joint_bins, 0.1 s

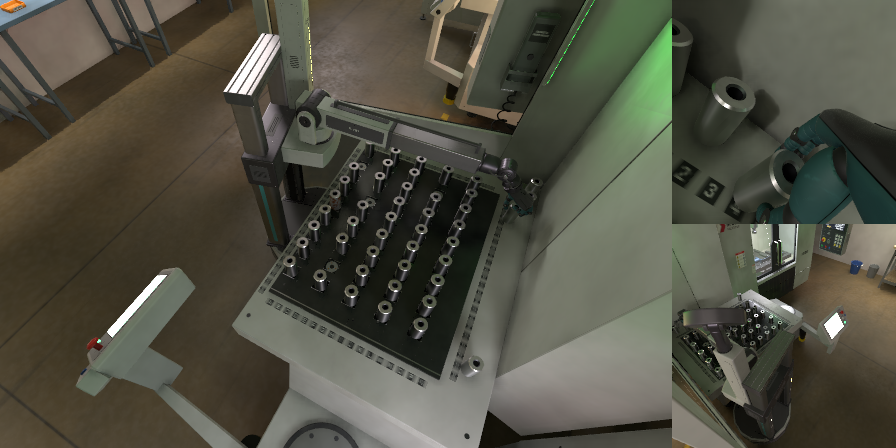R joints 12 88 330 -4 -51 6, 955 -184 60, 0 -1 -100, 96 -29 1, 47, tips 15 12 122, 24 74 123, 6 74 123, -9 32 78, -18 32 70. Torso joints 623. Base. Camera 407 -1179 1216, -12 55 -83, 98 22 0

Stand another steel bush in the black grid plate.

128 128 128 128 128 128 74 129 137 125 127 123 127 127 123 126 128 128 128 129 127 127 128 128 128 128
